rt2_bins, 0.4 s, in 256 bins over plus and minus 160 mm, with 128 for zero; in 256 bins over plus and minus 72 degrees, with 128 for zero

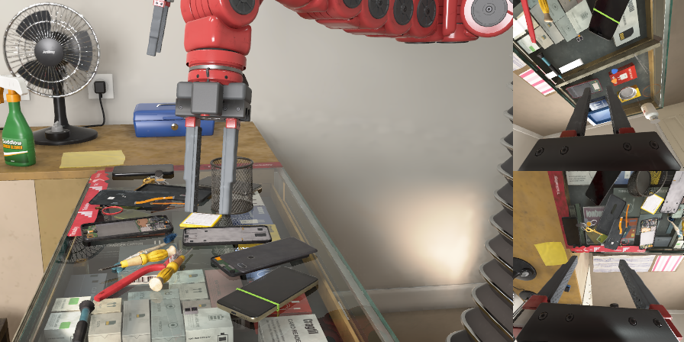R 733 -215 1089, 21 -2 -98, 9 100 0, 80. L 659 417 958, 9 29 -95, -95 32 1, 29. Camera 692 1067 1183, -13 -95 -27, -99 13 0

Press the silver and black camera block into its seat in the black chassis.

0 128 128 128 128 128 128 0 140 94 119 134 126 149 163
